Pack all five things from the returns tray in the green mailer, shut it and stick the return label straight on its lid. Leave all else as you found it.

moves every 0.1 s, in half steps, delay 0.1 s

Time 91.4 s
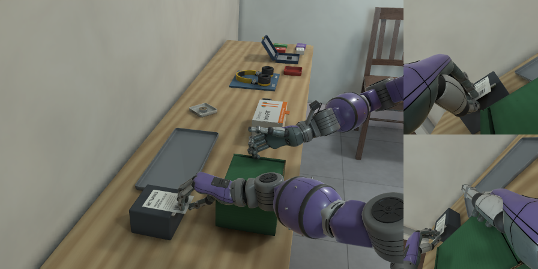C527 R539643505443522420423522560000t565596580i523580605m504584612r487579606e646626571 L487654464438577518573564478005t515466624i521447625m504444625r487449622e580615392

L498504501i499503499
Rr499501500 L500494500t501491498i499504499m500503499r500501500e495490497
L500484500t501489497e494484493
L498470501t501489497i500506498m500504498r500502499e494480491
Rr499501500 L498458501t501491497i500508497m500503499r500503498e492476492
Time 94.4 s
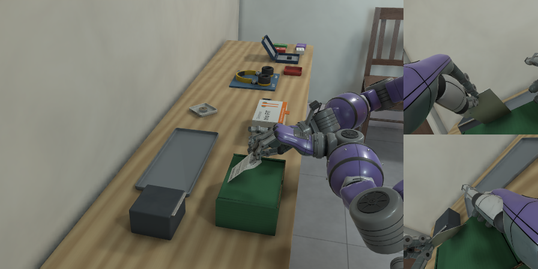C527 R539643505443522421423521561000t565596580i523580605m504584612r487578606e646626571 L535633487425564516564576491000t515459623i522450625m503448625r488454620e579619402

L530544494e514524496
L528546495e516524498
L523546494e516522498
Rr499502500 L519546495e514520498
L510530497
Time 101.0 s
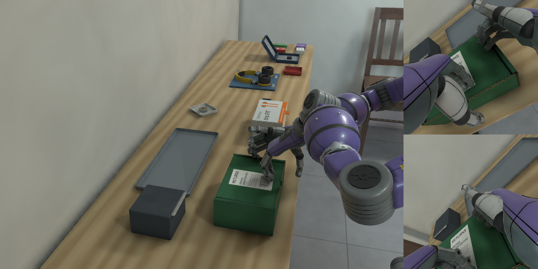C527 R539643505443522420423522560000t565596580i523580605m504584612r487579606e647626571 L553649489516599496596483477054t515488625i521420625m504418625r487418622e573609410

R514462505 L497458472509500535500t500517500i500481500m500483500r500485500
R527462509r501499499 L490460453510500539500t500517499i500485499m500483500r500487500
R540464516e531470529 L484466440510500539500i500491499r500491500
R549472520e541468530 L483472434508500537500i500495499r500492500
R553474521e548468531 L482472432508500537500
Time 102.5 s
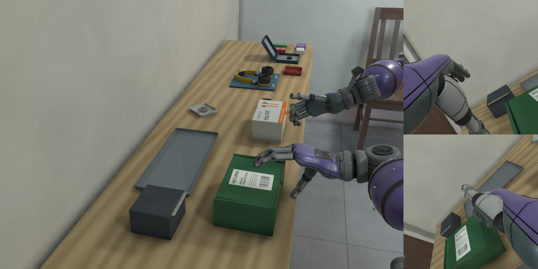C527 R570622518443522421424522561000t565596580i523580605m504584612r487579606e675603586 L539626449432571516569570483096t515512623i521394624m504393625r487393622e595601361

hold
hold
R502500499
hold
hold
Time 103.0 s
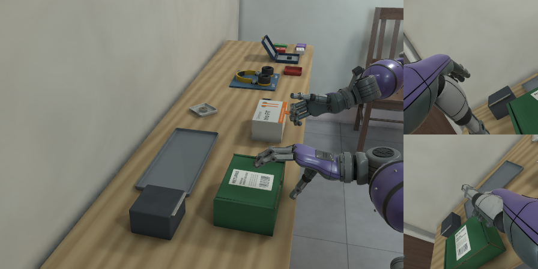C527 R570622518443521420424523561000t565596580i523580605m504584612r487579606e676603586 L539626449431571517569571483096t515512623i521394624m504393625r487393622e596601361

hold
hold
hold
hold
hold
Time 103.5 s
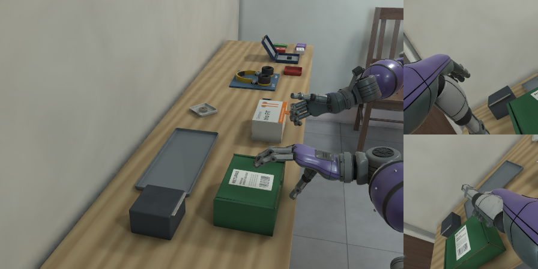C527 R571622518443521420424523560000t565596580i523580605m504584612r487579606e676603586 L539626449431571517569571483096t515512623i521394624m504393625r487393622e596601361

hold
hold
hold
hold
hold
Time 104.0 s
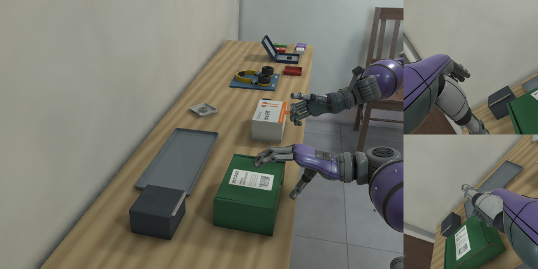C527 R571622518443521420424523561000t565596580i523580605m504584612r487579606e676603586 L539626449431571517569571483096t515512623i521394624m504393625r487393622e596601361

done
